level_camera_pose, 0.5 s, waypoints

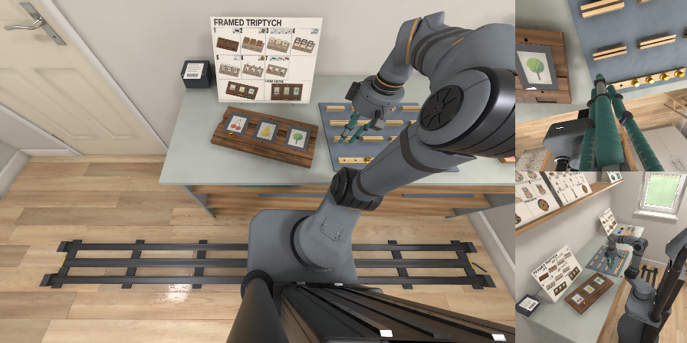R 310 476 383, -1 100 1, 86 1 50, 26. Base. Camera 564, 0 89 47, 100 0 0
R578619346499600501586501550026 B500500500

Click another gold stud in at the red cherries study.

R601624333500600500586500550026
